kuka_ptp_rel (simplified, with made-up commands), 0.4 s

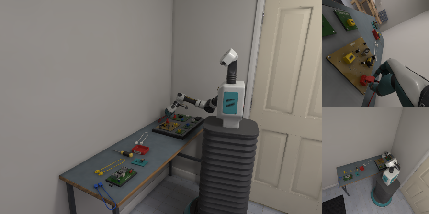R joints 26 39 76 82 -77 -95, 546 -384 87, 46 6 -88, 19 97 16, 7, tips 16 31 124, 15 62 125, 7 45 63, -10 43 56, -22 42 51. Torso joints 375. Base. Camera 13 1653 888, 27 -91 -31, -96 -28 1

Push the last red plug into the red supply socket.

PTP_REL {A1 -2.90, A2 0.79, A3 3.67, A4 -1.40, A5 3.16, A6 -0.45}
GRIP(0.0)
SET_thumb({thumb_x 0.5, thumb_y 3.8, thumb_z -1.9})
SET_index({index_x 0.8, index_y -4.3, index_z -1.3})
